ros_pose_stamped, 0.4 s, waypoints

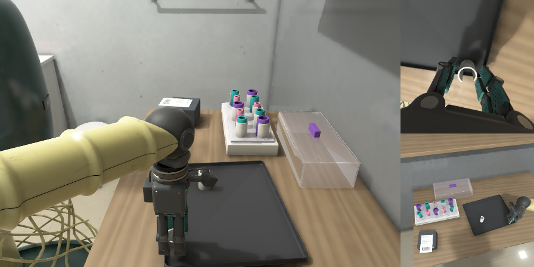R 515 -432 54, 0 0 -100, -21 -98 0, 50. Base. Camera 488 -894 526, 15 87 -47, 99 -17 0
pose: {position: {x: 0.5154, y: -0.4321, z: 0.0543}, orientation: {x: -0.994, y: 0.108, z: -0.001, w: 0.001}}
gripper: {position: 0.0495}
base: {forward: 0.0000, left: 0.0000, turn_left: 0.000}

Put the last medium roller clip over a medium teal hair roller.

pose: {position: {x: 0.5153, y: -0.4319, z: 0.0541}, orientation: {x: -0.994, y: 0.109, z: 0.000, w: 0.000}}
gripper: {position: 0.0235}
base: {forward: 0.0001, left: 0.0000, turn_left: 0.000}
